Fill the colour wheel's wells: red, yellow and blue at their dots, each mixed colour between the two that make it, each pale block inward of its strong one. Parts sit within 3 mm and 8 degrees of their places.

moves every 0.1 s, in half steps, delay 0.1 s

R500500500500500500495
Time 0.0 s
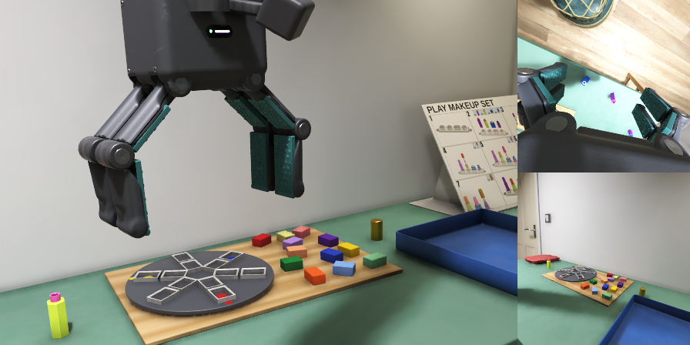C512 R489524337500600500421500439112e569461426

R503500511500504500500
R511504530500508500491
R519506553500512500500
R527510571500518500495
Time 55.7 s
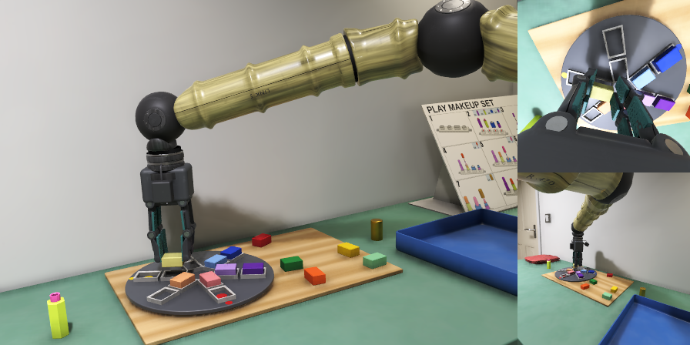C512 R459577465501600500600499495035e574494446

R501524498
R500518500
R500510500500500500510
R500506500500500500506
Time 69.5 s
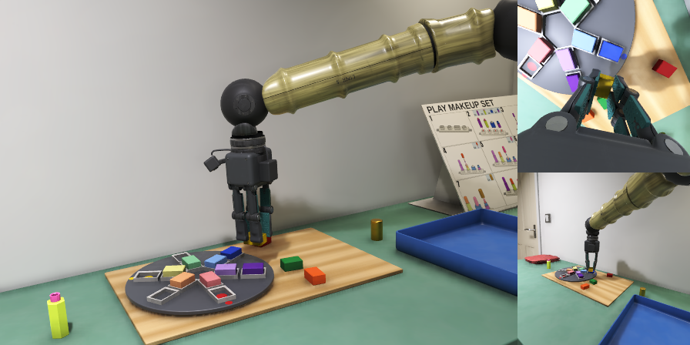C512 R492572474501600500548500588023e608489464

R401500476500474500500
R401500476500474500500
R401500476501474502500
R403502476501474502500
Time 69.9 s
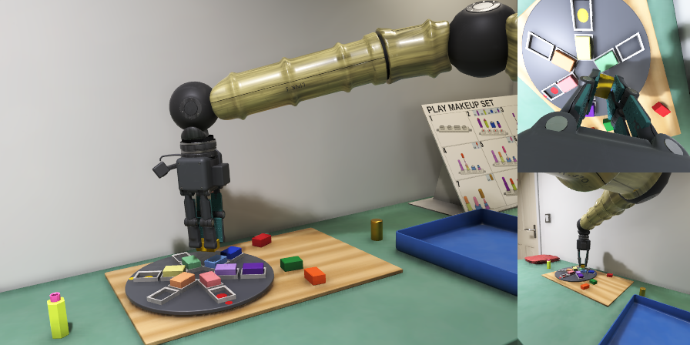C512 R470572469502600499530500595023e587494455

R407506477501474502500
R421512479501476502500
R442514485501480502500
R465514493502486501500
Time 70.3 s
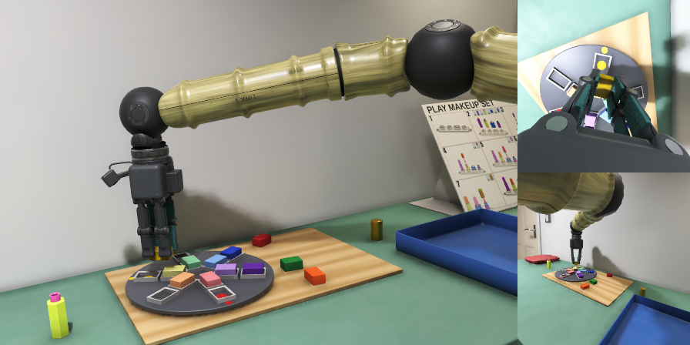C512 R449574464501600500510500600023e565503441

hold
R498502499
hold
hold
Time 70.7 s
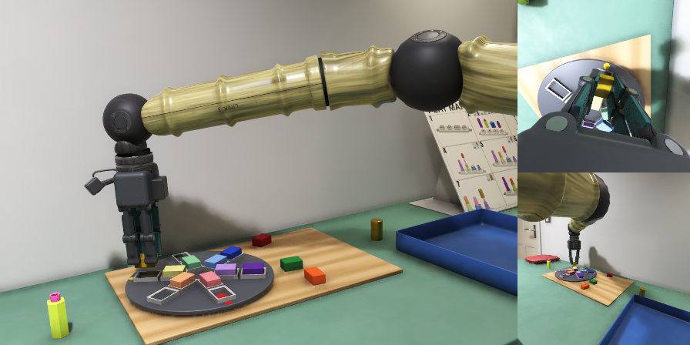C512 R446575463501600500505499600023e563504439

R501510498
R501518496500498500500
R501524496
R501522498
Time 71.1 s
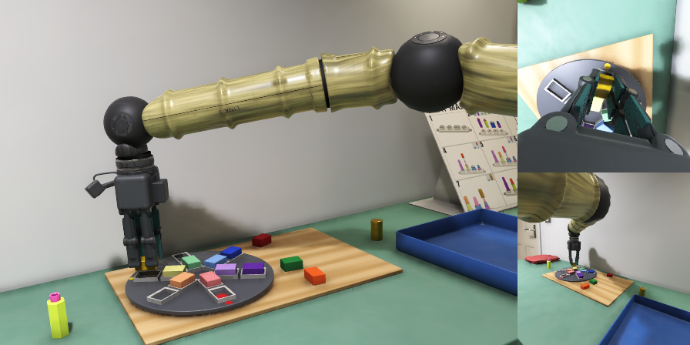C512 R446577463501600500505500600023e563505439

R501516498
R500510500500500500510
R500504500500500500506
hold
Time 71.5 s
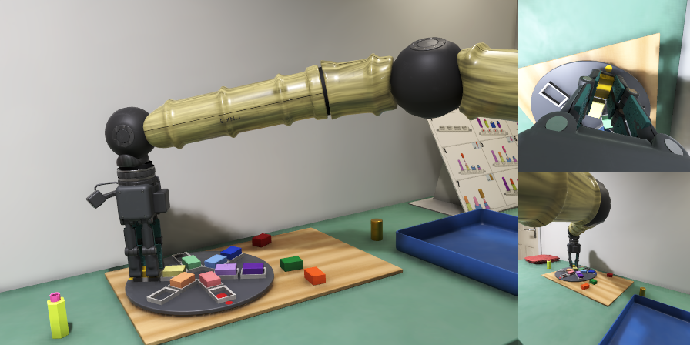C512 R447581463501600500504500600026e563507440

hold
R500496500
R500484500
R504470501500498500500
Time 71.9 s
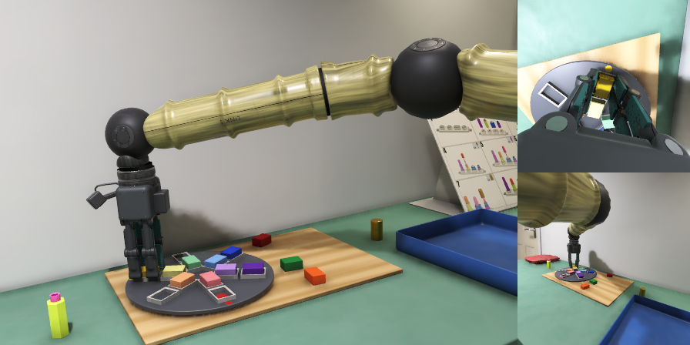C512 R447581463501600500504500600030e563507440

R519456515500488500500
R537452533500474500507
R560464553499466502500
R576482566500462500500
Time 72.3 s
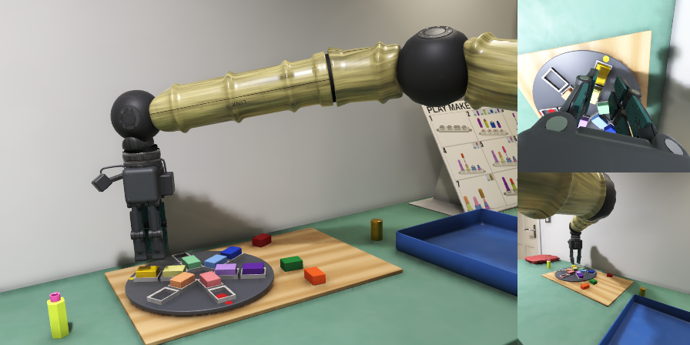C512 R450573466501600501495499600032e567503443

R584494572498462499500
R582500572498462499500
R584500574500462500500
R584498572500462500500
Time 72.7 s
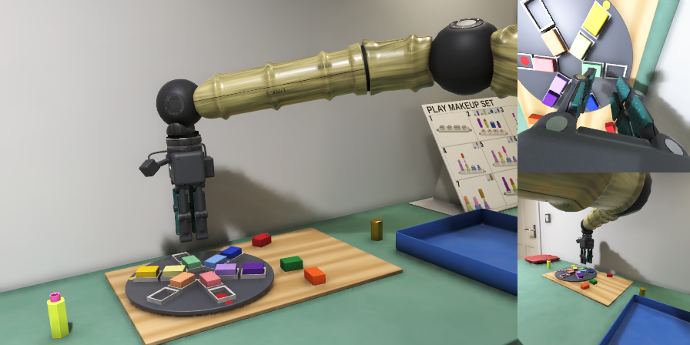C512 R470571483500600501464499593037e588500457

R584500572498460499500
R581502569500462500500
R577510568501462498500
R572516563501462498500
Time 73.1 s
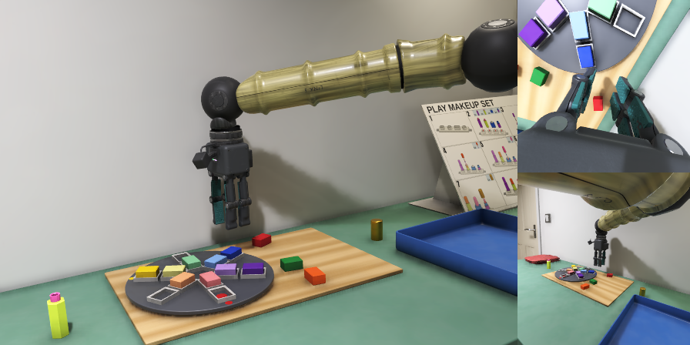C512 R485571496500600501441499581037e600500463

R552528545500466500500
R532534527500472500500
R512522509500484500500
R501506502
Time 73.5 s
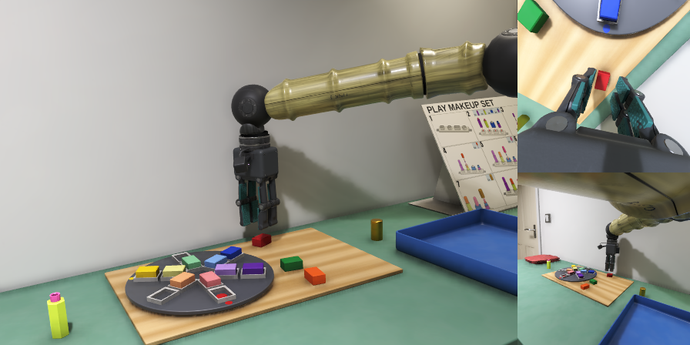C512 R498577507500600500422500562037e610504468

hold
hold
R501510498
R501520496
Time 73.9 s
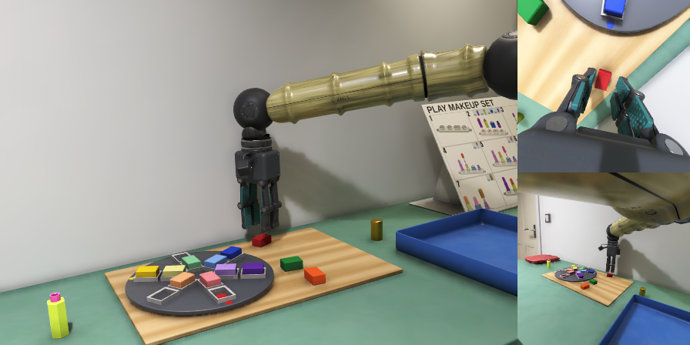C512 R498578507500600501421499562037e610505468

R501526496
R501524498
R501518498500502500500
R500510500
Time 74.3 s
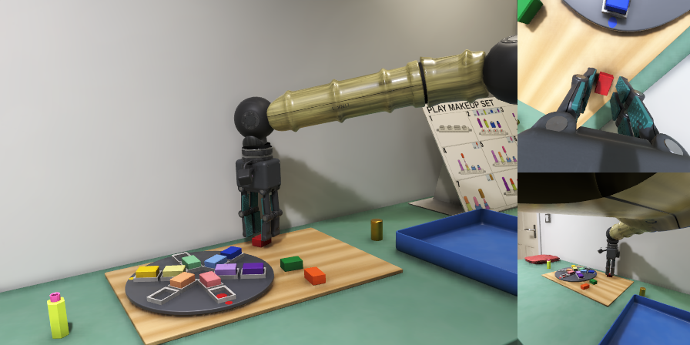C512 R498583507500600500422500562037e610507468

R500504500
hold
R501500498500500500479
hold
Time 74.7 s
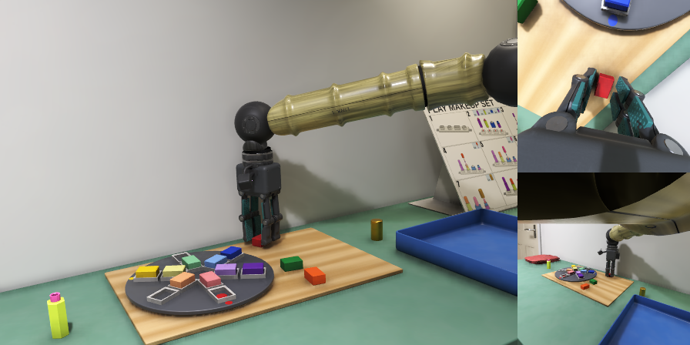C512 R498584507500600501422500562037e610507468

hold
hold
R498496499
R498482499
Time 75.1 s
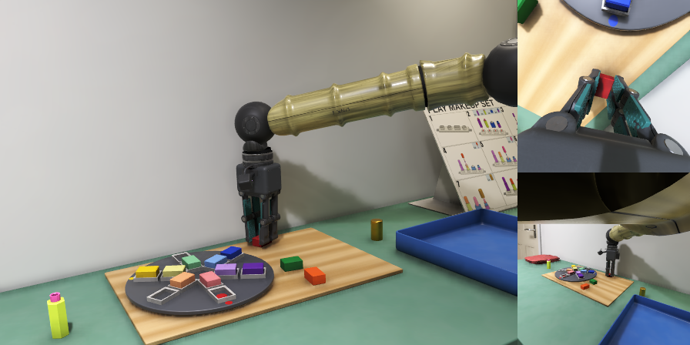C512 R498584507500600500422500562024e610507468

R499466498500498500500
R497454487500488500500
R493452471500476500500
R487462449501468498500
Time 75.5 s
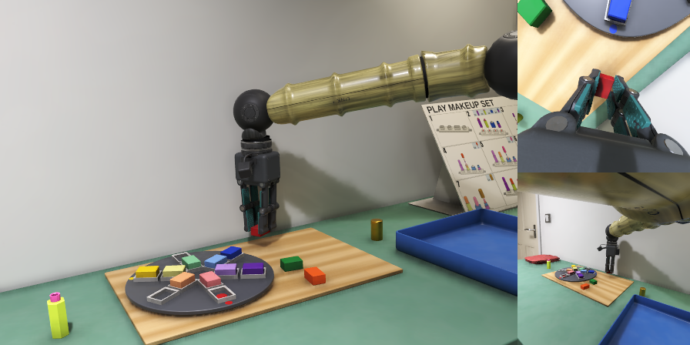C512 R497577505499600501418499558024e610504468

R482476429501466498500
R480488420500464500500
R480496420498464499500
R479498422498464499500
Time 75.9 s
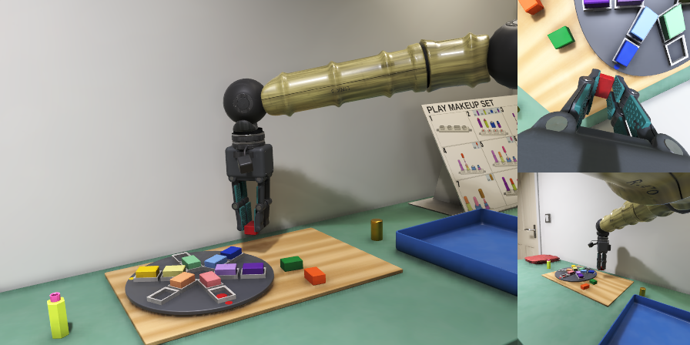C512 R494572490500600501406499535024e611500467

R478500420498464499500
R478498418500464500500
R480498420500466500500
R480500420498466499500
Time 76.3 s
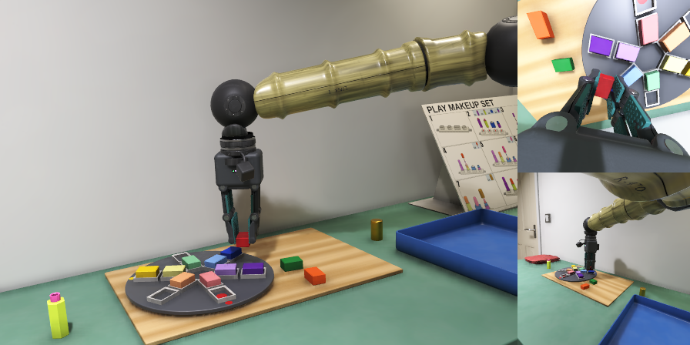C512 R489572470500600501400500505024e607498466

R478500420498464499500
R478500420499464502500
R480500420499464502500
R481504425500464500500
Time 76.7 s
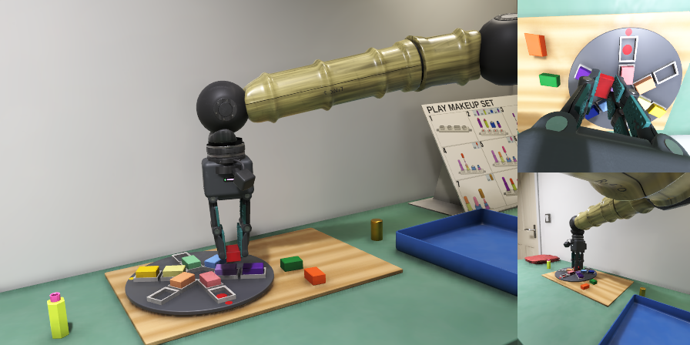C512 R484572455499600501402499481024e604498464

R482506429498466499500
R486512443498470499500
R491514463500476500500
R494510482500484500500
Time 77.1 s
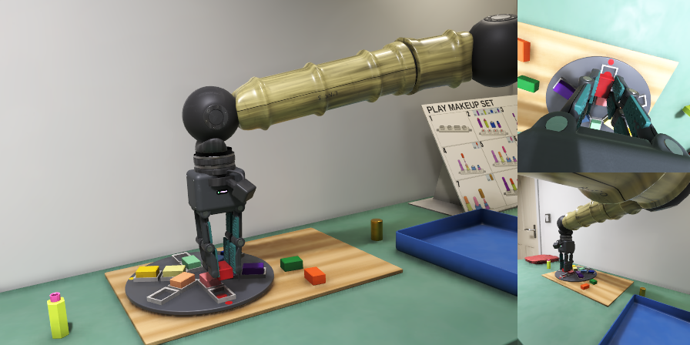C512 R481575441500600501410500457024e598499462

R498504493
hold
hold
R500508500
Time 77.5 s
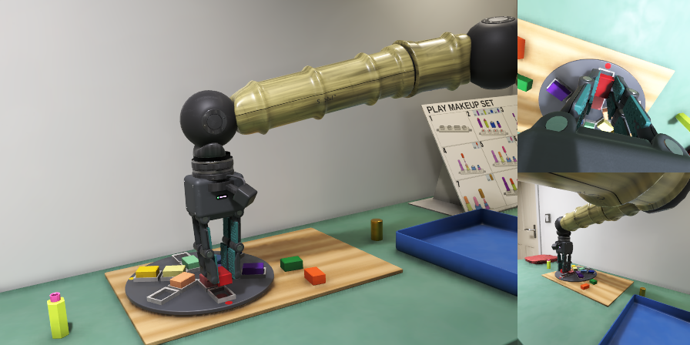C512 R481575440500600500411500454024e597499462

R499520502
R499526502
R500524500
R501518498
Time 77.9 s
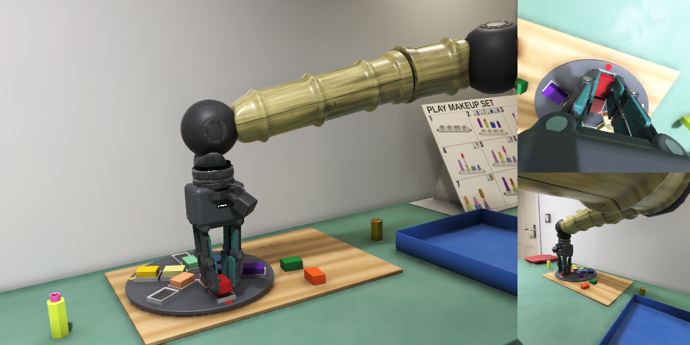C512 R481580440500600500411500454024e597502462

R500512500500502500510
R500504500500502500506
R500500500500500500500
hold
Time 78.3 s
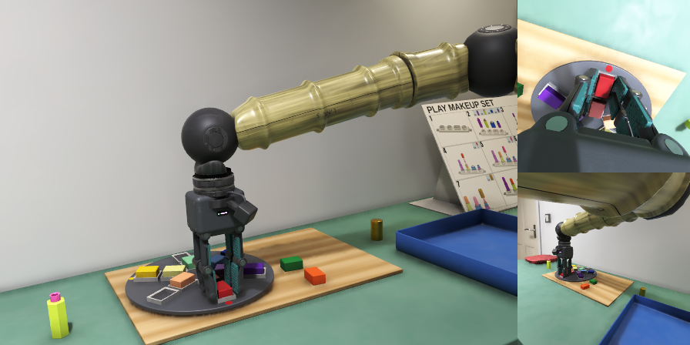C512 R481582440500600500411500455030e597502462

R500498500
R500486500
R504470501
R521456508500502500500
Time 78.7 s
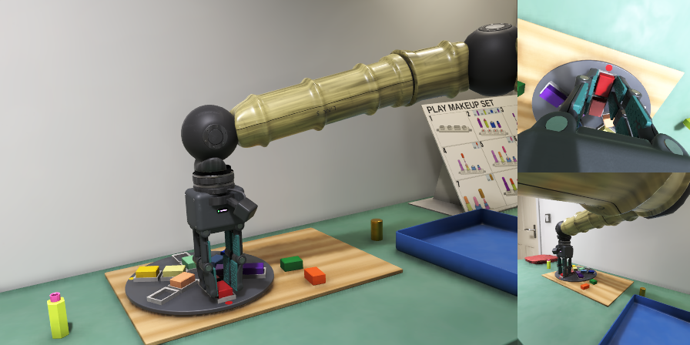C512 R481579441500600500411500455030e597501462

R543452518500506500507
R571464529500508500500
R589482538500508500500
R599496541500510500500e601498531
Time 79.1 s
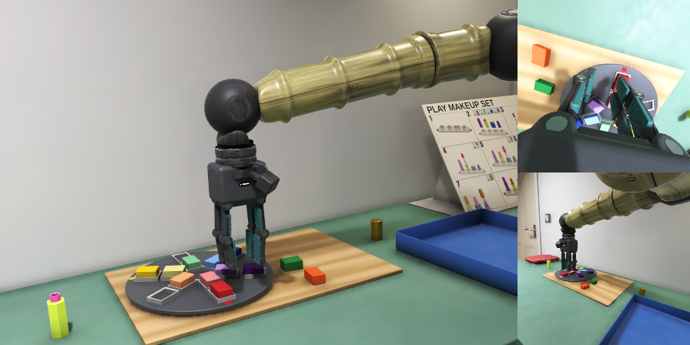C512 R492571445499600501409500459037e606496465

R597502540498510499500e598506528
R593508539499508498500
R586516535501508498500
R562528525500508500500
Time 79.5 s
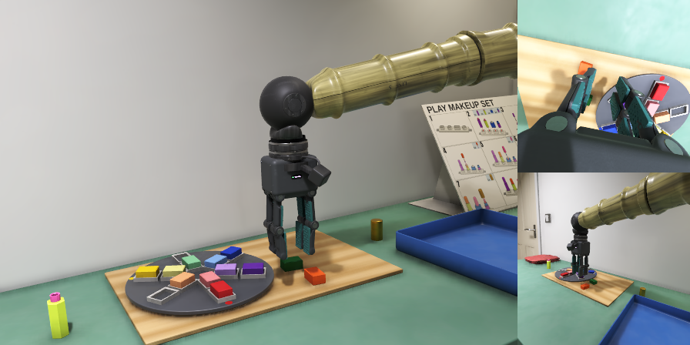C512 R512572454499600500406499465037e627496471

R539532517500506500500
R517522507
R504508501
hold
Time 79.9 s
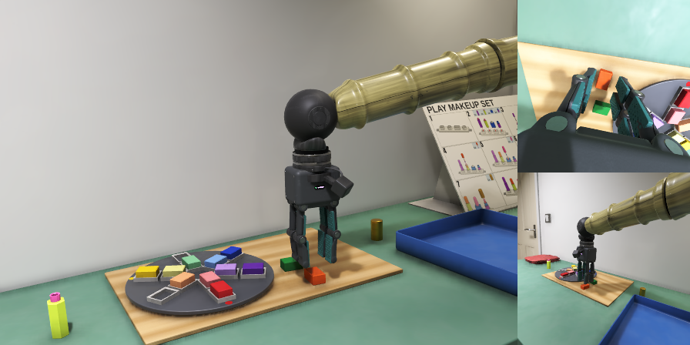C512 R520578457499600501405499468037e637498473

hold
R500510500500502500500
R501520498
R499526498
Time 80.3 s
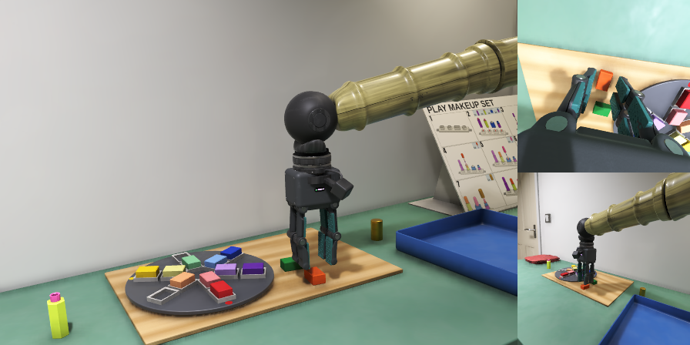C512 R520580457499600501405499469037e637499473

R498524499
R500518500
R500512500
hold
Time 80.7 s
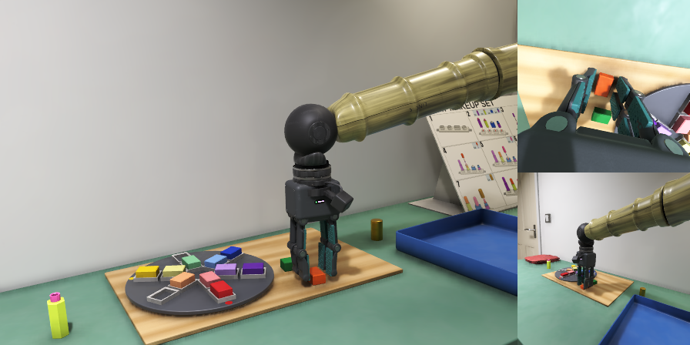C512 R520584457499600501405499469037e636501473

hold
R500498500500500500479
hold
hold
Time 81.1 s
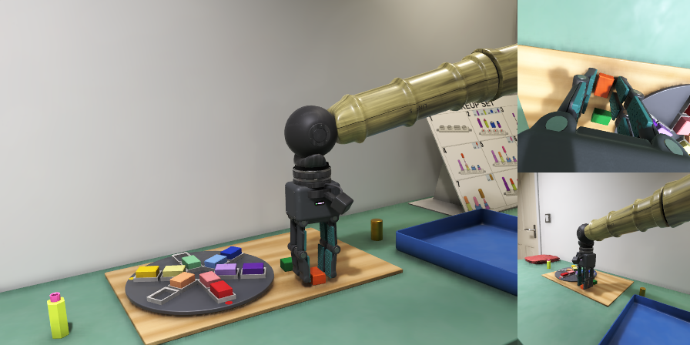C512 R520584457499600501405499469027e636501473

hold
R501498498
R501484498
R496466499500502500500
R481452495500512500500
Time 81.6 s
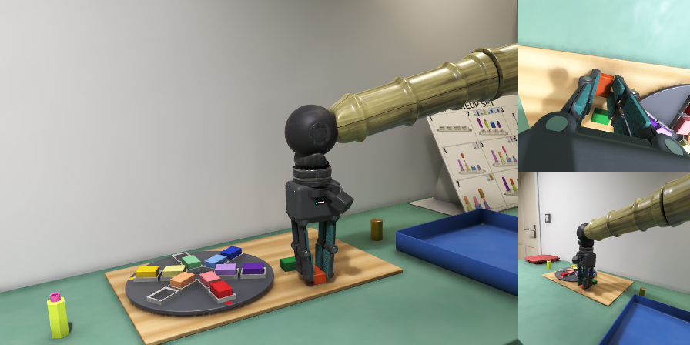C512 R520582457499600501405499469024e636499473

R459448489501524498500
R430460483501532498500e433484486
R409478478500536500500
R401496476500536500500
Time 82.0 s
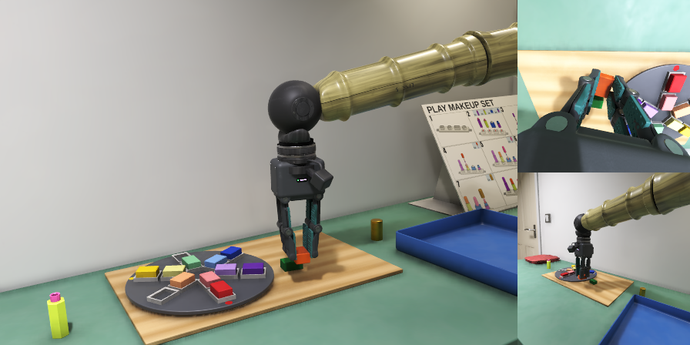C512 R511573455500600501401500484024e628496471

R397498475500536500500
R397500475502536501500
R399500475501536502500
R399500475501536502500
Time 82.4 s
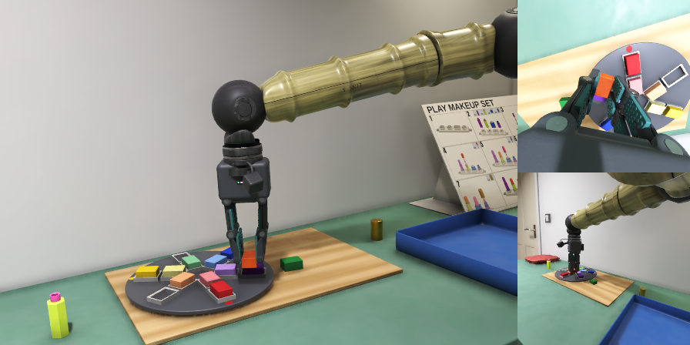C512 R490572450501600500401501511024e606495465

R401500476501536502500
R403504476502536501500
R410508480502536501500
R428514483501532502500
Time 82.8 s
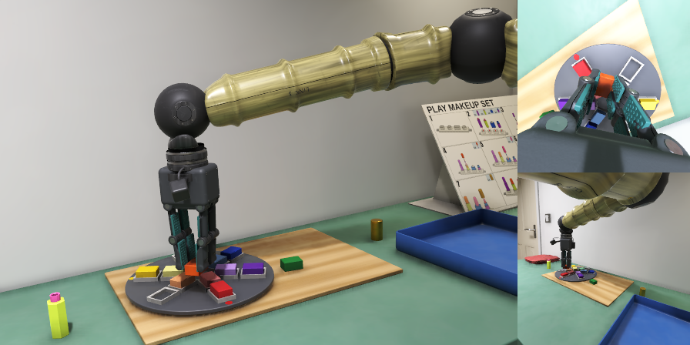C512 R468572444501600500407501537024e586496455

R451516489501526502500
R476512496499516502500
hold
hold
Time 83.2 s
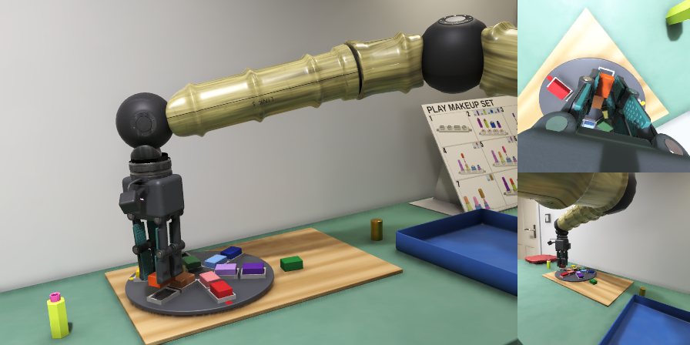C512 R457575442500600500416500554024e575499448

hold
R502508499
R502518499
R502524501
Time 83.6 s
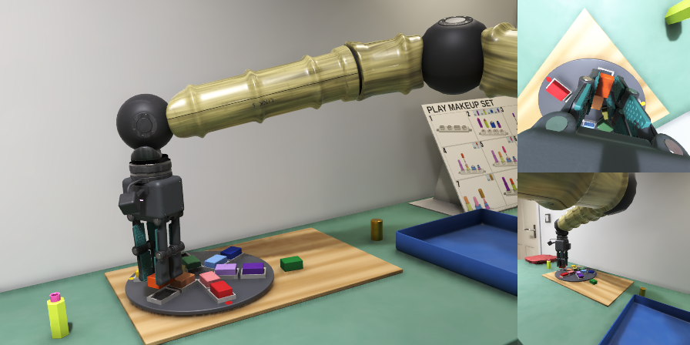C512 R457577442500600500416500554024e575500449

R502524501
R500518500
R500510500502500501510
R500504500502500501506
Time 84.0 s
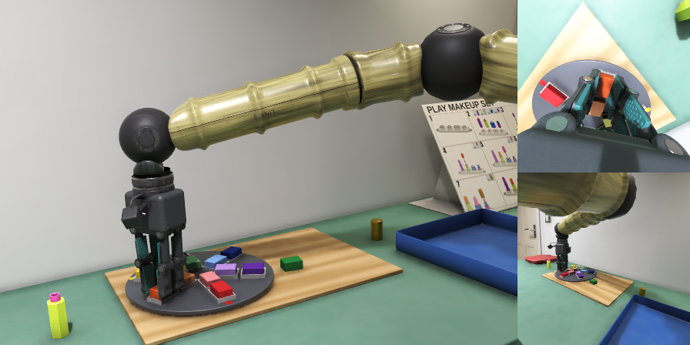C512 R457581442500600500416500554024e575502449

hold
R500500500
R500496500
R500484500
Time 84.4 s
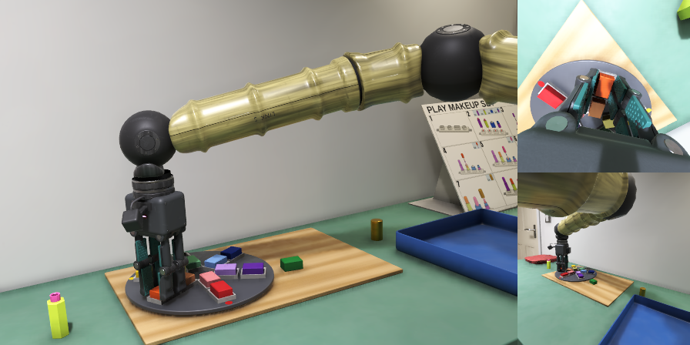C512 R457582442500600501416499554030e575502449

R504470501
R518456509500510500500
R538452520500520500507
R561464535498526499500
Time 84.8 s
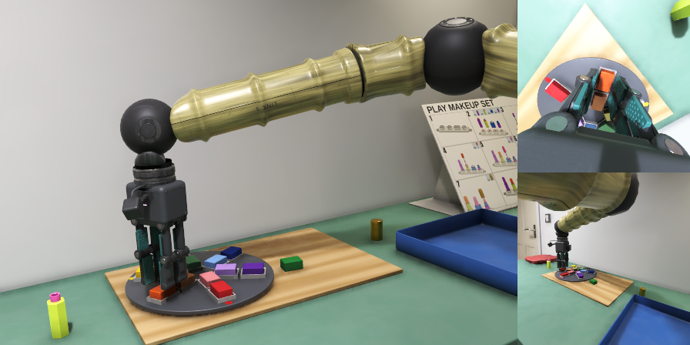C512 R459576443500600501418499557030e577499450

R579482546498528499500
R588494550501528498500
R588498550501528498500
R589498548500530500500
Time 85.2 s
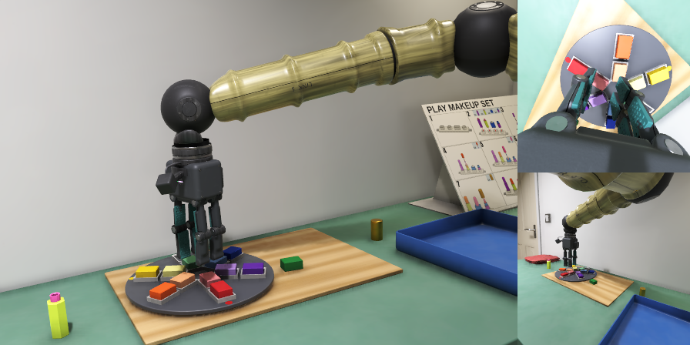C512 R474571452500600501431499572037e592493458

R589500548498530499500
R586500550499528498500e581500530
R586504550501530498500e582500526
R581512546500530500500
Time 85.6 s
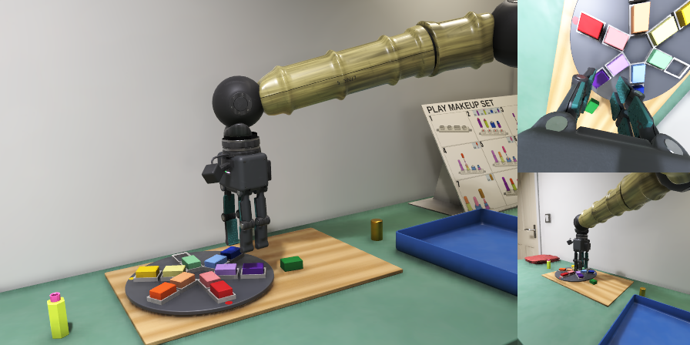C512 R494571462500600501448499585037e611491465

R576516543500528500500
R554526529499524498500
R531532516499520498500
R513522507501512498500
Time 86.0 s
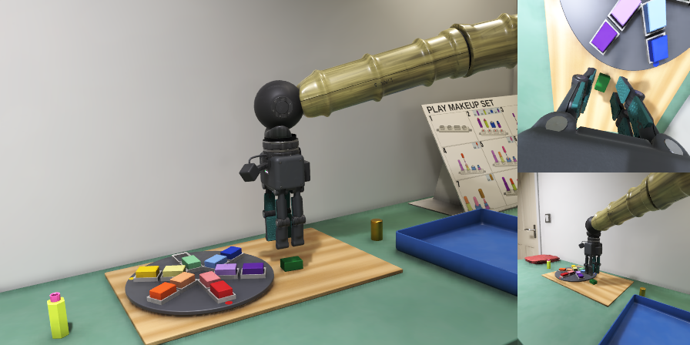C512 R509575471500600500467500594037e626491469

R504506501
hold
hold
R498510499
